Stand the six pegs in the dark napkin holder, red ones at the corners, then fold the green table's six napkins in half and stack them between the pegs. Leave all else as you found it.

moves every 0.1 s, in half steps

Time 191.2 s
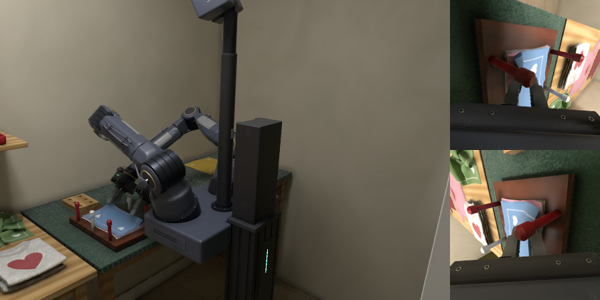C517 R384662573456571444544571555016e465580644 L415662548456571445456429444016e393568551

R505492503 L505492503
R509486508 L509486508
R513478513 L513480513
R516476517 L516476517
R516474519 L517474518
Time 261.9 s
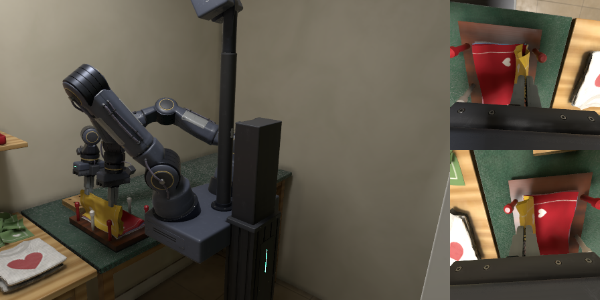C517 R370642554494600492562510578002e441565598 L401642529494600492438490422002e407530479

R489470484512500491500 L489472484513500490500
R493476489511500493500 L492476486510500492500
R495482492509500494500 L495482490508502495500
R497486493505500496500 L497486493505502496500
hold
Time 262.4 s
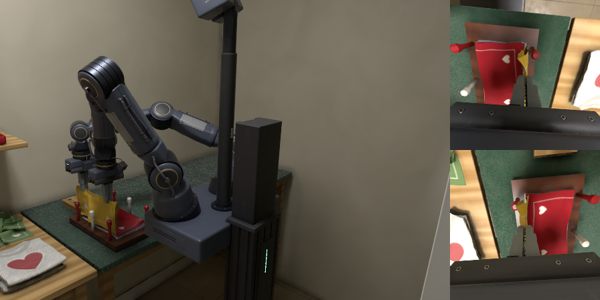C517 R368637552500600499562501578002e438568586 L399637526500600500437500422002e420524474

hold
hold
hold
hold
L504498500
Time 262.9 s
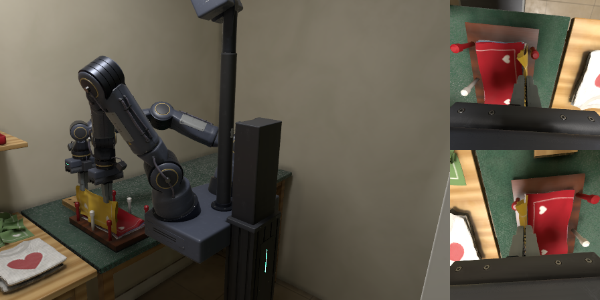C517 R368637552500600499562501578002e438568586 L399637526500600500437500422002e420524474

hold
hold
hold
R503498502
hold
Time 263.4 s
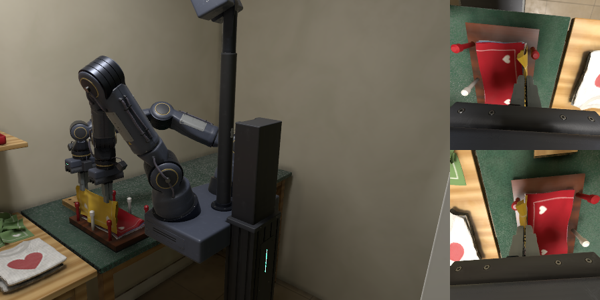C517 R368637552500600499562501578002e438568586 L399637527500600500437500422002e420524474

hold
hold
hold
hold
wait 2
R503500502 L504502500
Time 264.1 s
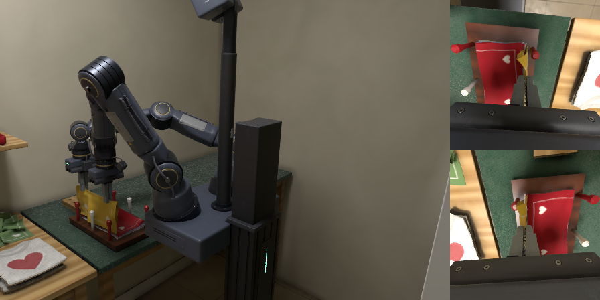C517 R368637552500600499562501578002e438567586 L399637527500600500438500422002e420524474

R505504503499500502500 L505506503496498502500e482512496
R506510509495500504500 L509510508492498505500e468516502
R510512513490500508500 L513512513490500508500e458518512
R516512517488500512500 L517512518489502510500e449520522
R518512520488500512500 L519514519487500510500e443524531
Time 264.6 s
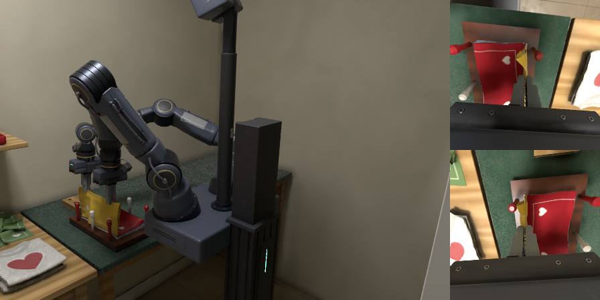C517 R369640554495600494562508578002e440565594 L401640529495600494438492422002e412527476

R518516520485500512500 L519516519485500512500e439528542
R518518520484500511500 L518518520485500512500
R519514519487500510500 L517516518485500512500
R519516519487500510500 L517516518487500510500
R517518518487500510500 L517518518487500510500
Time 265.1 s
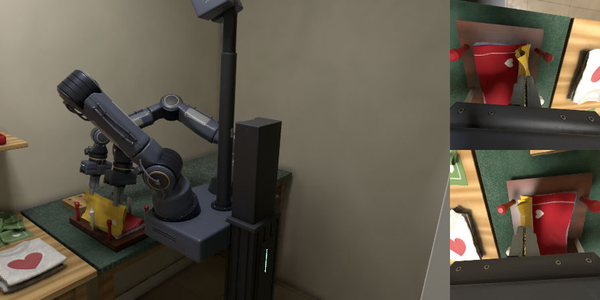C517 R373644558486598483561522577002e446562608 L404644533486597482439477424002e398535489

R516518519487500510500 L517518518488500509500
R514516516489500510500 L517516515489500510500
R513512513493500507500 L514512511492500509500
R509508508494500506500 L511510509494500506500
R507506507495500504500 L509506505
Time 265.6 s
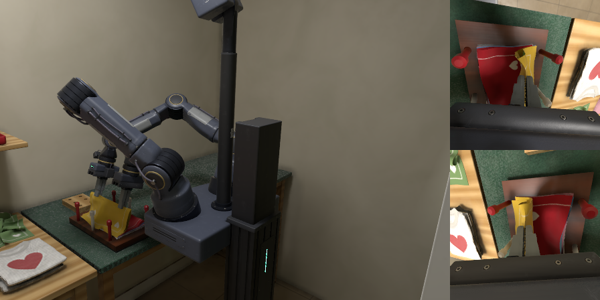C517 R376648562479594474558534574002e449562617 L408649537478594473442465426002e390541504

L505504503497500501500
hold
hold
R502498501
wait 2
R503502502499500502500 L503500502497500501500
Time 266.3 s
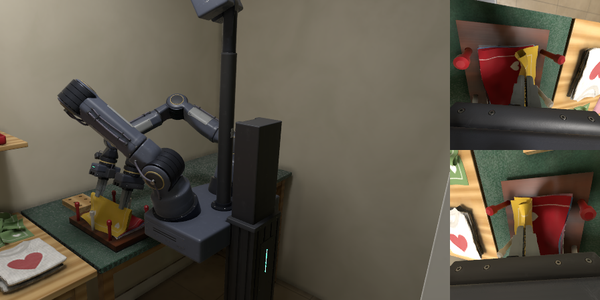C517 R377649563478594473558535573002e450563618 L408649538478593472442464427002e390542506

R506506506495500504500 L507504504495500504500
R510512511492500505500 L511510509494498506500
R512514515490500508500 L513514513491500506500
R512516515489502510500 L515516514489500507500
R514516516489502510500 L515518514488500509500
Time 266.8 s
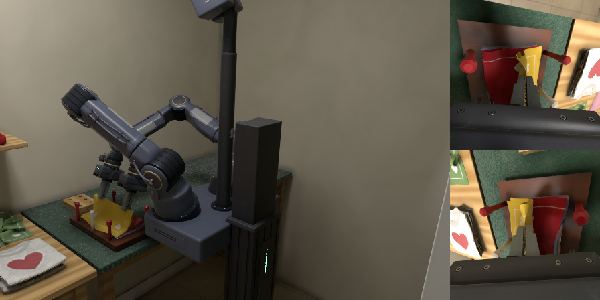C517 R379652565473590467556543571002e453565625 L410652540474590466444457429002e387547517

R514518516488500512500 L517518515488500512500e495538572
R516518517485500512500 L516518517485500512500
R517516518485500512500 L517516518485500512500
R516514519485500512500 L517514518485500512500
R516514517484500514500 L518514516485500512500
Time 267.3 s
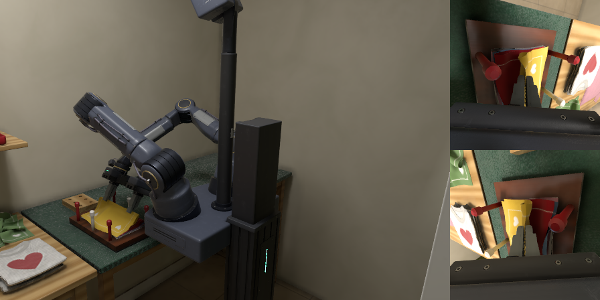C517 R382657570465583456552556565002e459570635 L413657545465583456449444435002e388555536

R516514517482500515500 L517514515483500513500
R514512516483500513500 L515512514483500513500
R512510512487500510500 L512508512485500512500
R507506507489500510500 L509506508489500510500
R504502505493500507500 L507504504492500505500
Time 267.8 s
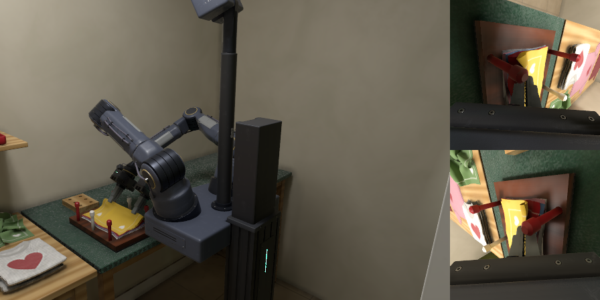C517 R385660573457572446545569557002e466581646 L416660548457572446456431443002e394563551

L503502502496500502500
R503500499499500502500 L503500499
R501500498
hold
hold
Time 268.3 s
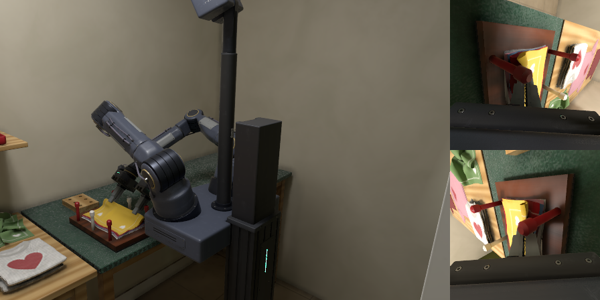C517 R385660574456571445544571555002e467583647 L417660549456571445456429445002e395564553

hold
R500498500500500500514 L501498498500500500514
hold
hold
hold
hold
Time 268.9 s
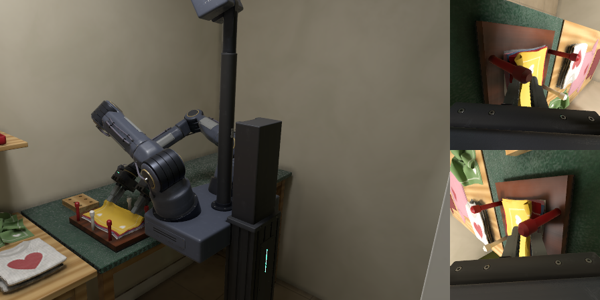C517 R385660574456571445544571555016e467583647 L417660549456571445456429445016e395564552

L501500498
hold
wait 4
R502500497
L498500499
R502500497
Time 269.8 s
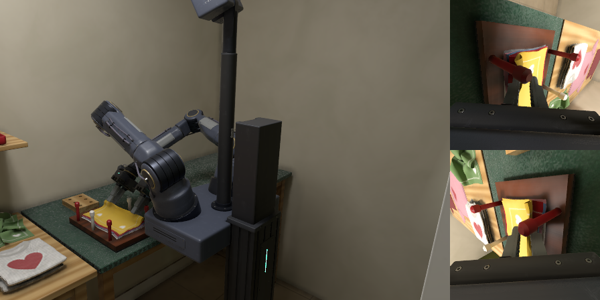C517 R385660574456571445544571555016e467583647 L416660549456571445456429445016e395564552

hold
L503498499
R503498499
R505494503 L505492503
R509486508 L509486508e500498500
R513480513 L513480513
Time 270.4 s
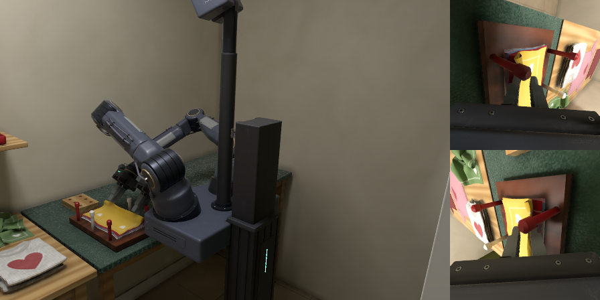C517 R386659575456571445544571555016e468582648 L417658550456571445456429445016e395563552

R516476517 L516476517
R516474519 L517474518
R517474518 L516476519
R515478514 L512480515
R510484511 L510484511
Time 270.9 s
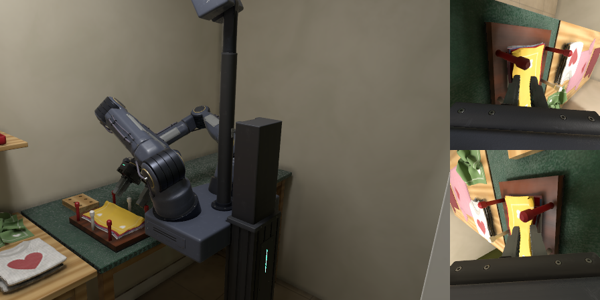C517 R390653579456571445544571555016e475579651 L421653554456571445456429445016e398560554

R505492503
R503496499
hold
hold
R503482499 L503480499
R503462502 L504462500
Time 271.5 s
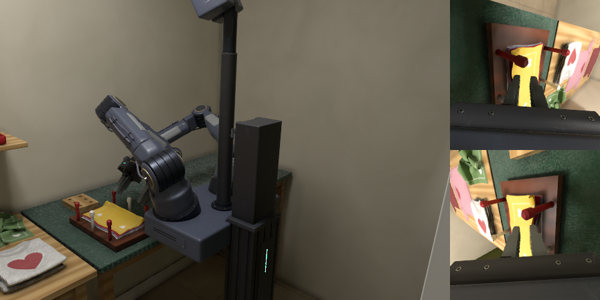C517 R390650580456571445544571555016e476578652 L421650555456571445456429445016e399559553

R503442502501502498500 L503442499501500498500e497462467
R505438503501506494500 L497434493505500496500e492452448
R503452499504512486500 L487440480512498491500e481446420
R502470497506520478500 L477452465518500485500
R501486494507524474500 L469462455520500482500
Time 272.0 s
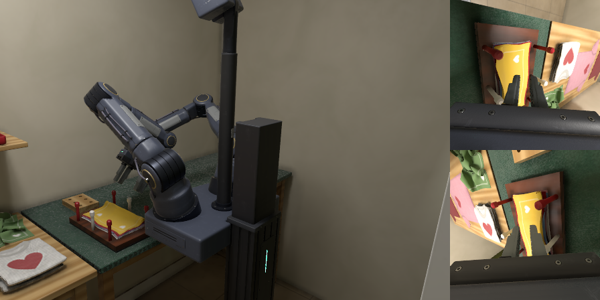C517 R391639580459577452557563552016e477564647 L418636551462579452451439438016e396546537

R502490497507526474534 L468466452523500481540
R503492499508526472500 L469468455523500481540
R504490498508526472500 L470466453524500480540
R503490495508526472500 L470466453524500480540e544450341
R505490496508528472500 L470466453524498480533e573450347
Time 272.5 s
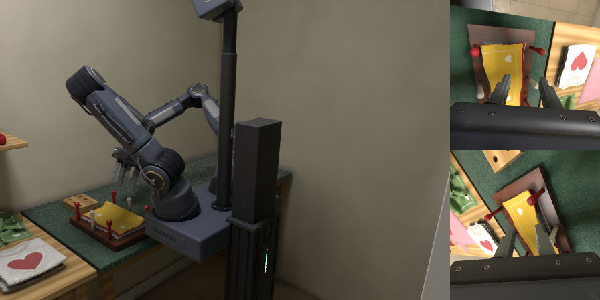C517 R391637580468588464579546541032e471552636 L411628540476592469443460428047e400532498

R504492493507528474500 L471468456522500483500e599452378
R504496493506528478500 L472472462517500487500
R504498493506532483500 L476476466512500491500
R505502489505534484500 L478482468509500494500
R504504486504536486500 L479484469507500493500
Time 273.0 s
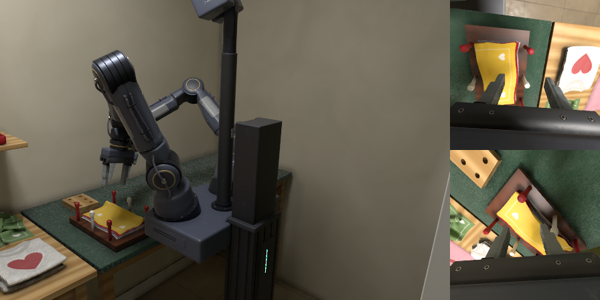C517 R392637577478595477595526516050e467545624 L403622529487598483439478424066e427520478

R505506484506536487500 L481484470506500494500
R507504485506536487500 L479482469508500495500
R507504485506536487500 L479482469508500495500
R507504485506536487500 L480482471508500495500
R505504484506536487500 L478484470508500495500
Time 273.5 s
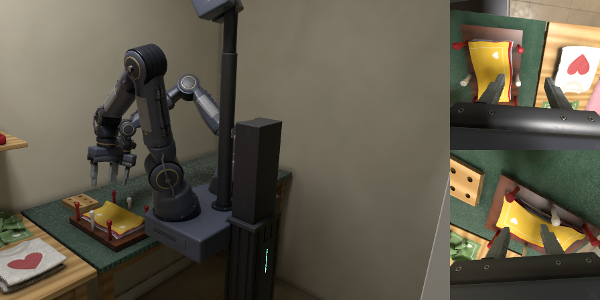C517 R393638574484598488598514485050e462541613 L397618522492599490439487422066e447514483

R505504484506536487500 L479484469508500495500
R508504484506536487500 L482484468506500494500
R508504484506536487500 L481484470506500494500
R507504485506536487500 L481484470506500494500
R507504485506536487500 L481484470508500495500
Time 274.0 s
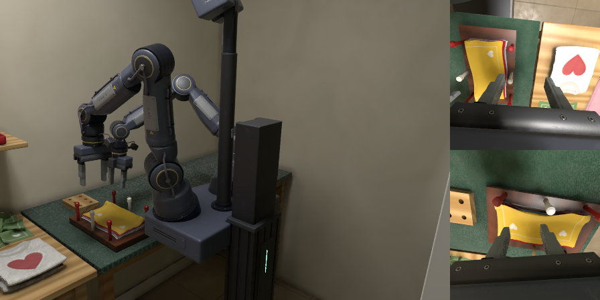C517 R394640570493600497589505455050e458540603 L392614514497600496438495422066e452513485

R508506484505536489500 L481484470508500495500
R507520485504530490500 L481482470505500496500
R506540487504522490500 L484482469503500495500
R504558490501512494500e470534491 L488484474
R504564493 L492488479
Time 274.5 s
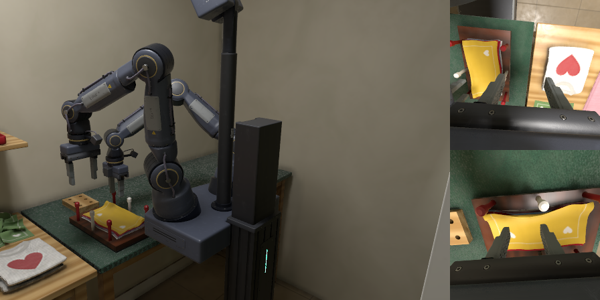C517 R395649566501600500578500438050e452545596 L387610506501600500438500422066e452513485

R504556498 L496490483
R504538498 L497492489
R503520499 L500494493
R503506499
hold
hold
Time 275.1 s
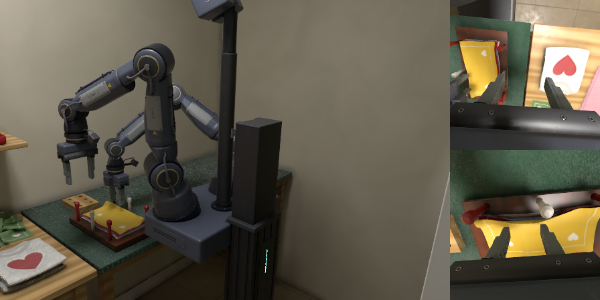C517 R395656566500600500578500438050e449549595 L386609504500600500438500422066e452513486

hold
hold
R503498502 L503498502
hold
L504498500
L504498500
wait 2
R503502502
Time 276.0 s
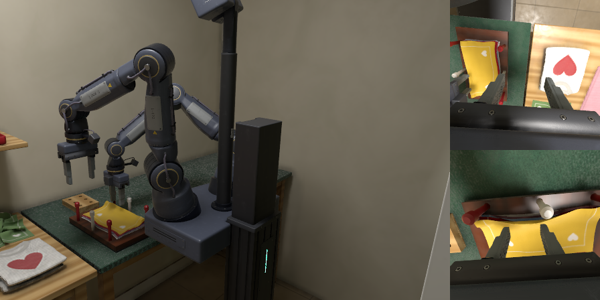C517 R395656566500600500578500438050e449549596 L386609505500600500438500422066e453513486

R503506502
R503510502
R504512500
R503512499
R503512499
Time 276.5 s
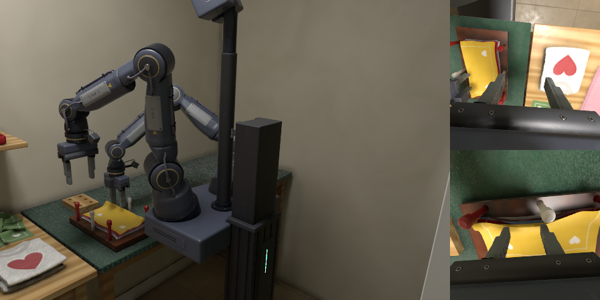C517 R395659566501600500578500438050e448550596 L386609505500600500438500422066e453513486

R502510501
R502510501
R503510499
R503512499
R503512499
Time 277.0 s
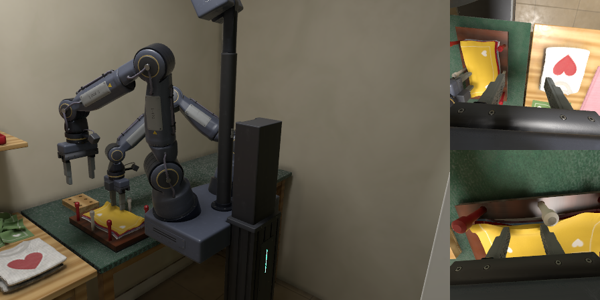C517 R395662566500600500578500438050e447552595 L386609505500600500438500422066e453513486

R502510501
R502510501
R502510501
R504510500
R504506500
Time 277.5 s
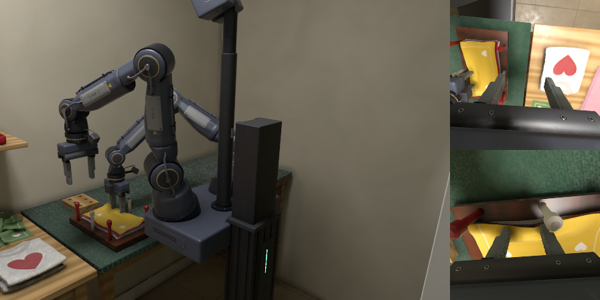C517 R395665566500600500578500438050e446554595 L386609505500600500438500422066e453513486

R503504499
R502504501
R502504501
R502504501
R503504499
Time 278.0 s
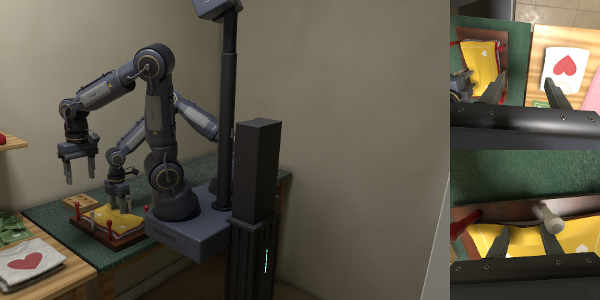C517 R395666566500600500578500438050e445555595 L386609505500600500438500422066e453513486

R503506499
R503498499
hold
hold
hold
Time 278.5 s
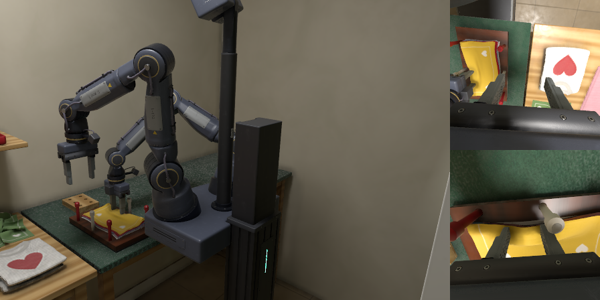C517 R395666566500600500578500438050e445555595 L386609505500600500438500422066e453513486

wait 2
R503494502
R503486502
R503478499
R503472499
R503464499
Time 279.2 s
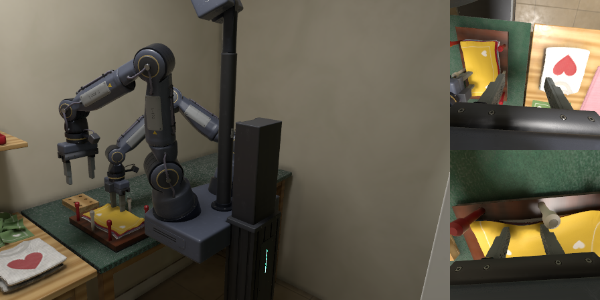C517 R395663566500600500578500438050e447552595 L386609505500600500438500422066e453513486

R502460501
R503462499
R503462502
R505444503
R507420507
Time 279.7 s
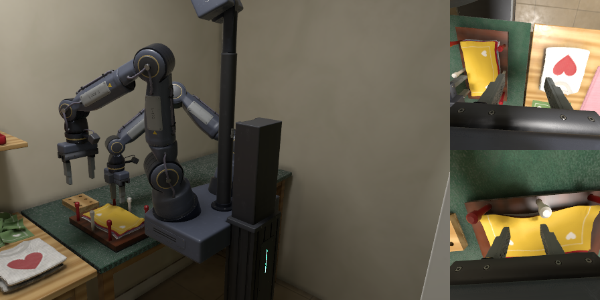C517 R395654567500600500578500438050e451547596 L386609505500600500438500422066e453513486

R519414512
R533426518500502500516
R551442531
R566454541500500500500
R577460547
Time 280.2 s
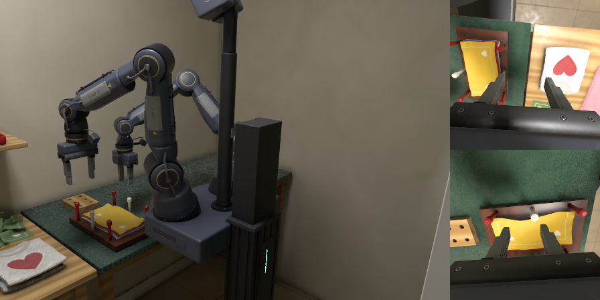C517 R405635573500600500578500437050e464534602 L386609505501600500438500422066e453513486

R578462545
R577462547
R578462548
R578464548
R579464547
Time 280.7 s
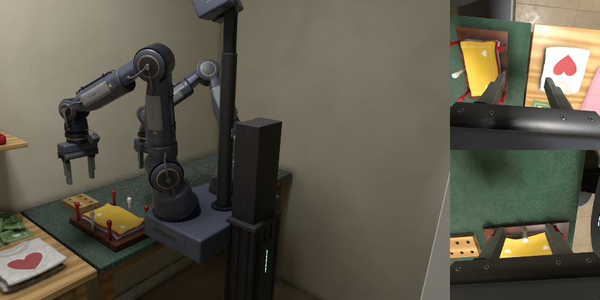C517 R422626584500600500578500438066e485524610 L386609505501600500438500422066e452513486

R578464545
R578462545
R577462547
R579462547
R578464545
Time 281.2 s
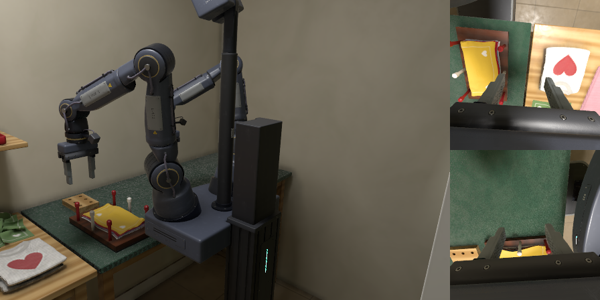C517 R443616597500600500578500438066e509518611 L386609505501600500438500422066e452513486

R579464547
R577464547
R576464544
R567468539
R556474532
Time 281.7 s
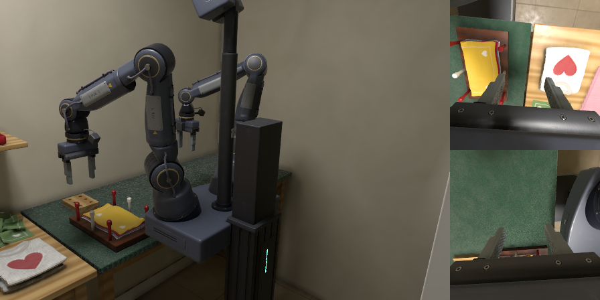C517 R462607608500600500578500438066e533517604 L387609505500600500438500422066e452513486

R539482524
R527486517
R515492509
hold
hold
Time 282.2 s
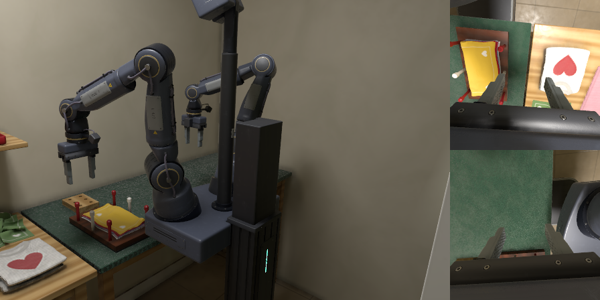C517 R468604612500600500578500438066e540517601 L386609505500600500438500422066e452513486

hold
hold
hold
R498500499
hold
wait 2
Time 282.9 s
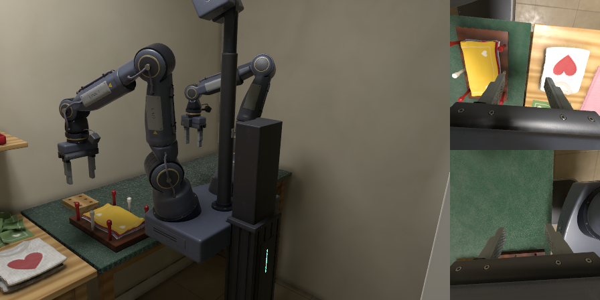C517 R467604612500600500578500438066e539517601 L386609505500600500438500422066e452513486

hold
hold
hold
hold
hold
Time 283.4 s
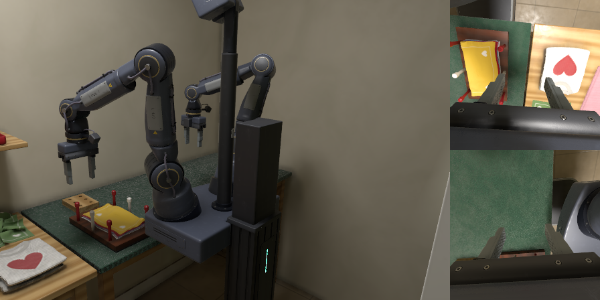C517 R468604612500600500578500438066e539517601 L386609505500600500438500422066e452513486

hold
hold
hold
hold
hold
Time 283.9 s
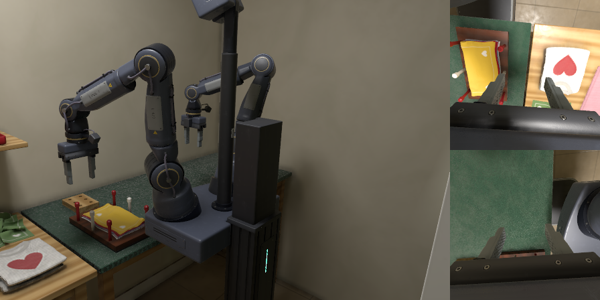C517 R468604612500600500578500438066e539517601 L386609505500600500438500422066e452513486

done
